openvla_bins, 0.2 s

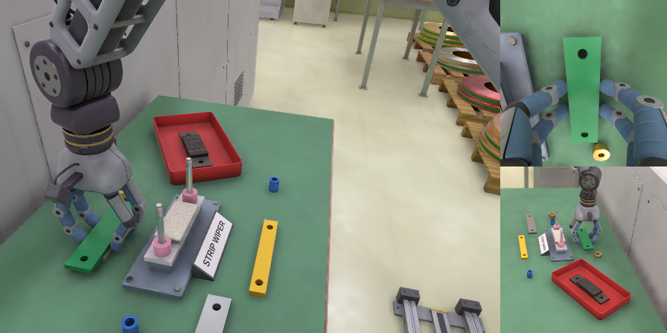R -220 96 593, -7 84 53, -98 -16 12, 38, tips 19 -27 147, 18 27 147, -18 28 147, -18 -27 147. Base. Camera 433, 6 -84 -54

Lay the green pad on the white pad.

128 128 128 128 128 128 39 128 140 123 128 109 120 128 110 120 128 147 120 128 128 128
